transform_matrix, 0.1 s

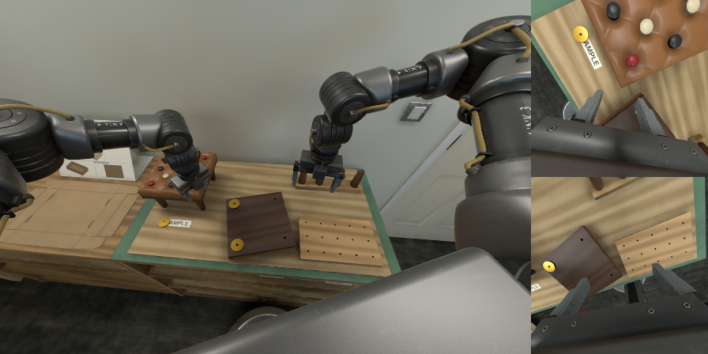R 440 -269 285, 0 0 -100, -48 -88 0, 110. L 579 108 208, 16 7 -98, 54 -84 3, 58. Base. Head -16 49. Camera 126 -21 745, 63 -18 -75, -27 -96 0
right matrix: 0.877 -0.480 0.003 0.440 -0.480 -0.877 0.002 -0.269 0.002 -0.003 -1.000 0.285; gripper: 0.110
left matrix: 0.829 0.535 0.163 0.579 0.533 -0.844 0.065 0.108 0.172 0.033 -0.984 0.208; gripper: 0.058
base: 0.000 0.000 0.000
head: -0.277 0.850

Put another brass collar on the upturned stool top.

right matrix: 0.877 -0.480 0.003 0.439 -0.480 -0.877 0.002 -0.270 0.002 -0.003 -1.000 0.285
left matrix: 0.838 0.488 0.243 0.578 0.478 -0.872 0.104 0.168 0.263 0.029 -0.964 0.210
